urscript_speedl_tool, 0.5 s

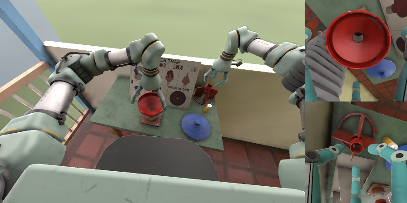R 369 435 493, 0 100 0, -46 0 -89, 51, tips 0 -34 147, 29 17 146, -29 16 146. L -10 406 330, -1 100 -5, 25 5 97, 142, tips 0 90 142, 78 -45 142, -78 -45 142. Base. Camera 1397, 0 79 61, 100 0 0

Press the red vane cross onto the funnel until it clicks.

speedl(in_tool([0.000, -0.001, 0.075, 0.00, 0.00, 0.00]), a=5) # right
rq_move(162) # right
set_thumb([0.000, 0.000, 0.000]) # right
set_index([0.000, 0.000, 0.000]) # right
set_middle([0.000, 0.000, 0.000]) # right
speedl(in_tool([0.123, -0.028, -0.072, 0.00, 0.00, 0.00]), a=5) # left
rq_move(0) # left
set_thumb([0.000, 0.000, 0.000]) # left
set_index([0.000, 0.000, 0.000]) # left
set_middle([0.000, 0.000, 0.000]) # left
set_base([0.000, 0.000, 0.000])
